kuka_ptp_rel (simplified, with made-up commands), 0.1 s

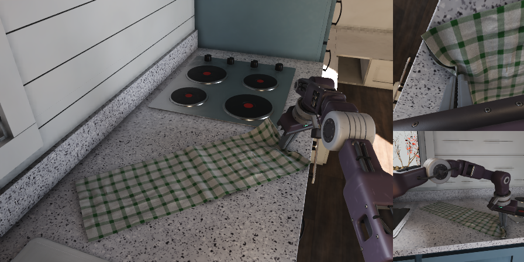R joints 26 69 7 35 3 56 -24, 707 -275 30, 38 -1 -92, 2 100 0, 3. Camera 67 308 642, 76 -34 -56, -41 -91 -1

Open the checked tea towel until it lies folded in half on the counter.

PTP_REL {A1 0.03, A2 -1.79, A3 -0.13, A4 1.06, A5 0.15, A6 0.72, A7 0.13}
GRIP(21.5)
